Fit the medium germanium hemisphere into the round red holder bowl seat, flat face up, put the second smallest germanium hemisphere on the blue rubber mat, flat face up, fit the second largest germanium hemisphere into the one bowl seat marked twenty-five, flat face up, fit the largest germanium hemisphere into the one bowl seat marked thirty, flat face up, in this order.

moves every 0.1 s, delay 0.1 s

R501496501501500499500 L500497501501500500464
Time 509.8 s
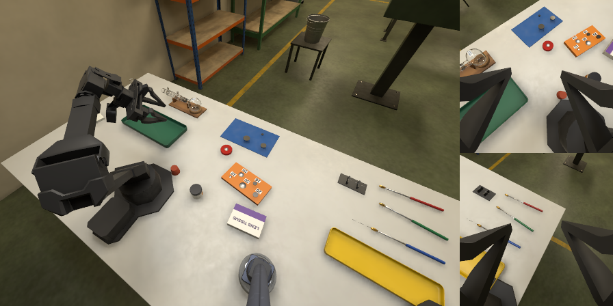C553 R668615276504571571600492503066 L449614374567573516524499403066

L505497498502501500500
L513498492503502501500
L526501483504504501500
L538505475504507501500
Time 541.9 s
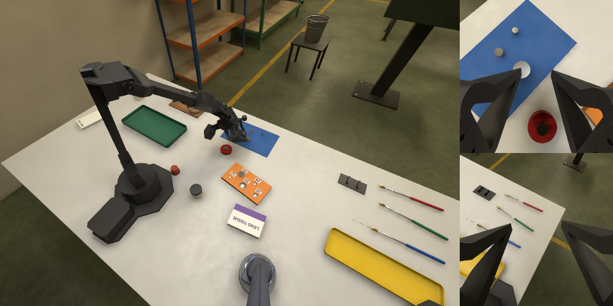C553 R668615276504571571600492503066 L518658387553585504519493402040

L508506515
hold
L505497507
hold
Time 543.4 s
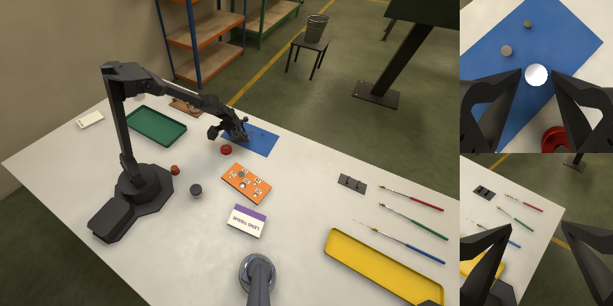C553 R668615276504571571600492503066 L520665391552585504521492403040

hold
hold
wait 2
L505493504501500498486
L505491503
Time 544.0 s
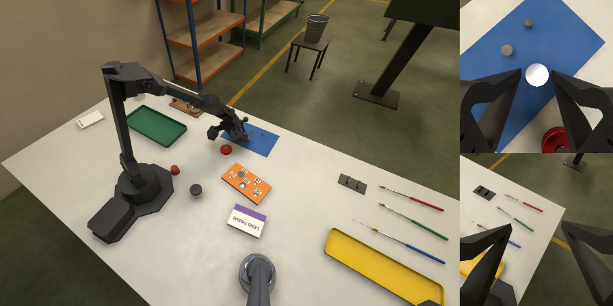C553 R668615276504571571600492503066 L520665391552585505521492403040

hold
hold
L504492503502500498494
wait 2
L505486504502500497500
L506480504503500496500
L506472502503501496500
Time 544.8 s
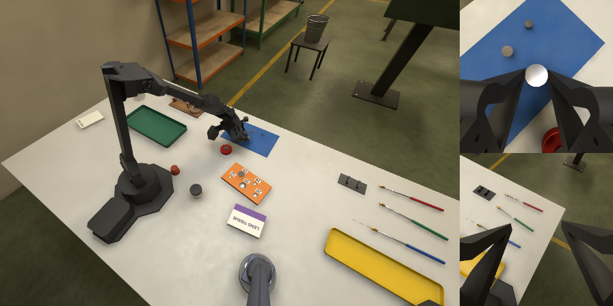C553 R668615276504571571600492503066 L520664391552585505521492403029

L504464497503503496500
L500457482504507496500
L496456465504511496500
L491461446504515496500
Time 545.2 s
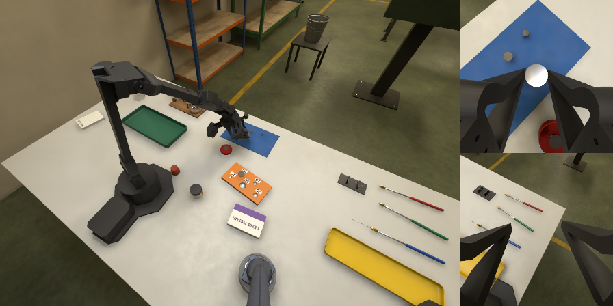C553 R668615276504571571600492503066 L519658389553584504518493402029

L490469435503517496500
L488477432504519496500
L488483432504519496500
L488490433504519496500
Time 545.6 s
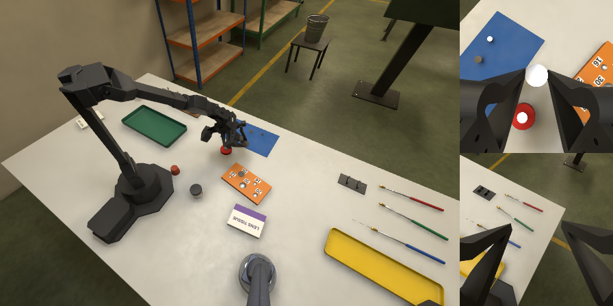C553 R668615276504571571600492503066 L516651369555583496499496400029

L489495433504518496500
L491501435504516496500
L494506438503514496500
L498514451502511498500
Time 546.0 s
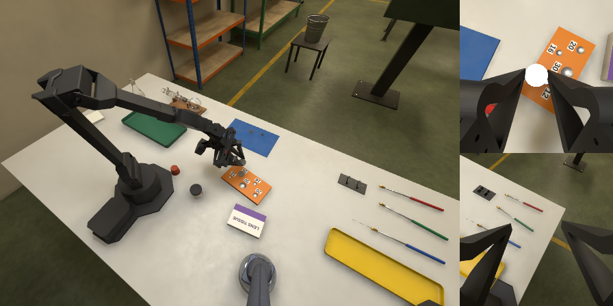C553 R668615276504571571600492503066 L512652345555583487476500403029

L501520466501507499500
L503519481
L503516491
hold
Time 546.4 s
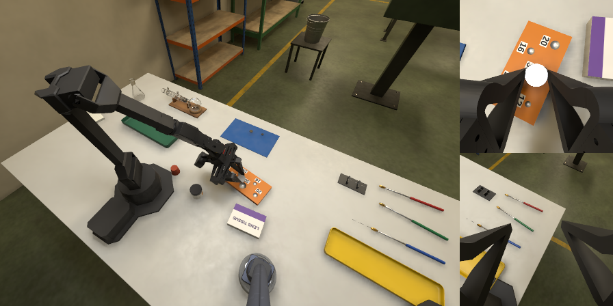C553 R668615276504571571600492503066 L512658336554583484469501405029

L503503499500499500500
hold
hold
hold
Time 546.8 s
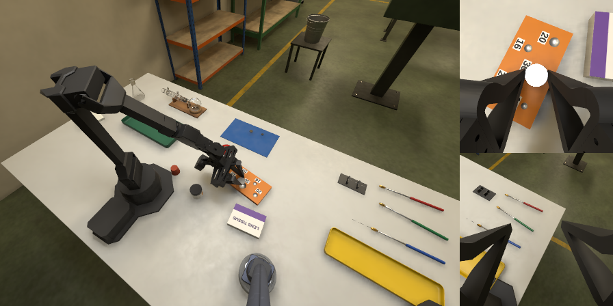C553 R668615276504571571600492503066 L512660335553583484470500405029

L503497501
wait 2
L506500499500501499500
L509503497500501500500
L510504496500501501500
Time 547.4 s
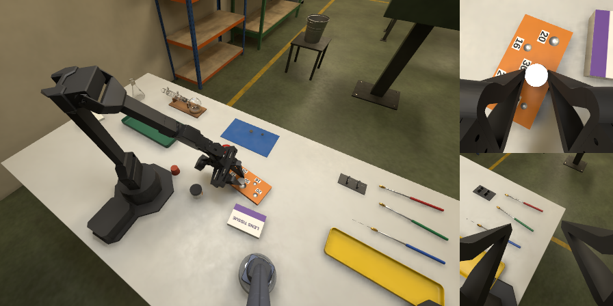C553 R668615276504571571600492503066 L512660335553583483470500405029

L510502497
L508500499
hold
hold
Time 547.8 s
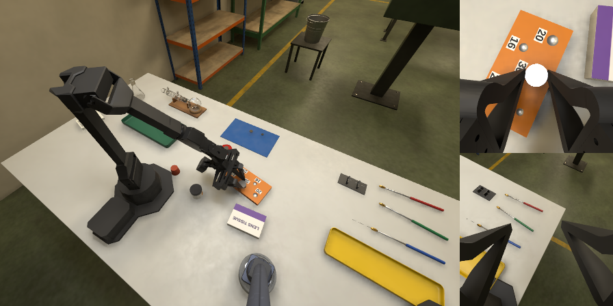C553 R668615276504571571600492503066 L513663334551584482469499405029

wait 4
L506497502500500499500
L506499503
L506500502
L505500501500500500500
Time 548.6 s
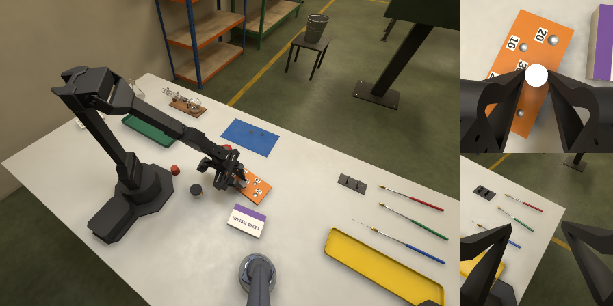C553 R668615276504571571600492503066 L513663334550585482469499405029

L505499501
hold
hold
L505496502500500498510
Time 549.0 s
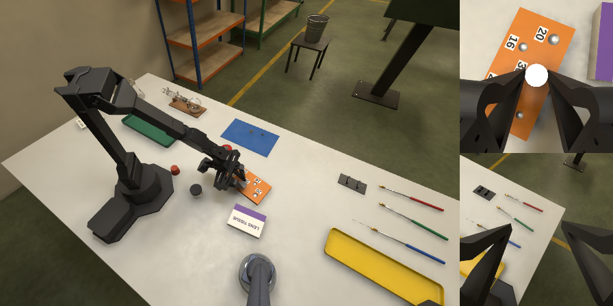C553 R668615276504571571600492503066 L513664334550585482469498405029

L505495501
hold
L505494501
hold
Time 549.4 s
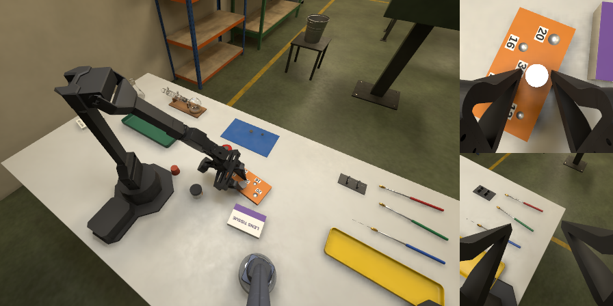C553 R668615276504571571600492503066 L513664334550585482469498405039

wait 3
L507489501501500496500
L508483501501500495500
L507477501
L506470501500501495500
L504460500498502493500
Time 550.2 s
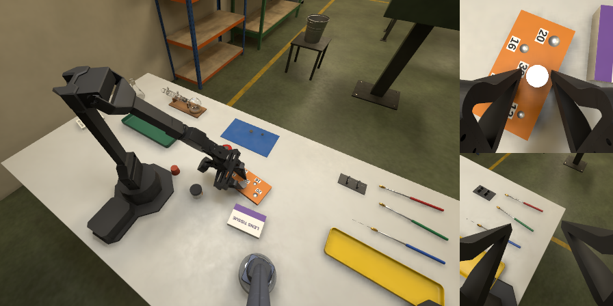C553 R668615276504571571600492503066 L514662334551584482470498405039

L503452500496502489500
L503446501494501485500
L503445501492500482500
L502449501490500482500
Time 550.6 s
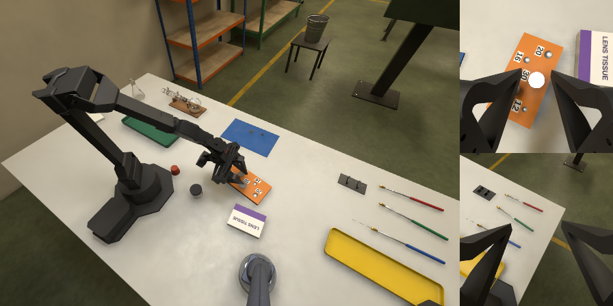C553 R668615276504571571600492503066 L514651334556580478467498406039

L501453501490500483500
L502460500492500486500
L502467499495499489500
L501477499
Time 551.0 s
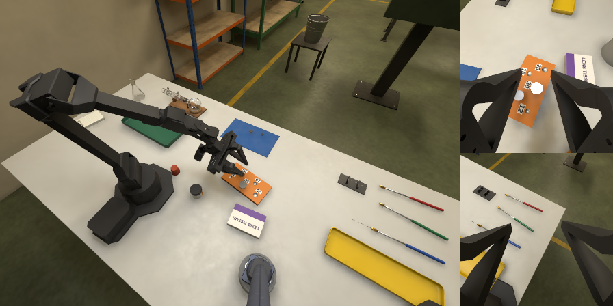C553 R668615276504571571600492503066 L514637335569566471466494406039

hold
hold
hold
hold
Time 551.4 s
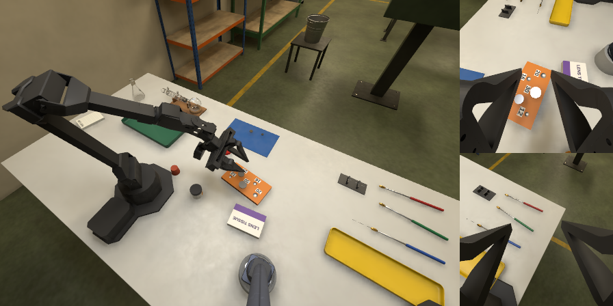C553 R668615276504571571600492503066 L514634334572563470466494406039

hold
hold
hold
hold
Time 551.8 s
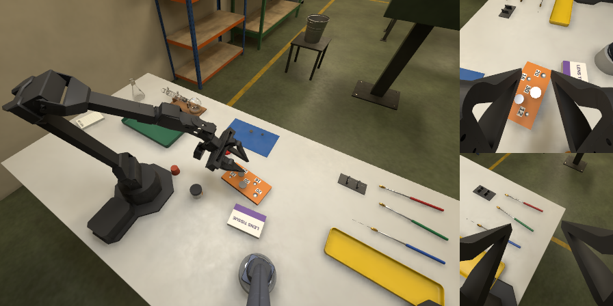C553 R668615276504571571600492503066 L514634334572563470466494406039

hold
hold
hold
hold
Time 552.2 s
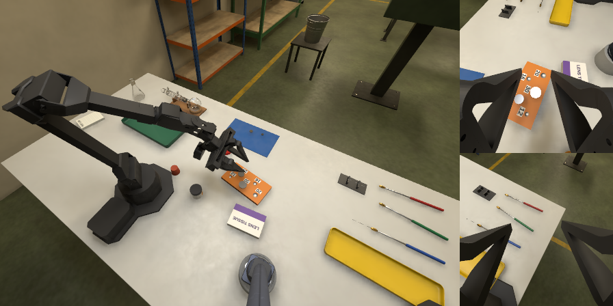C553 R668615276504571571600492503066 L514634334572563470466494406039

done
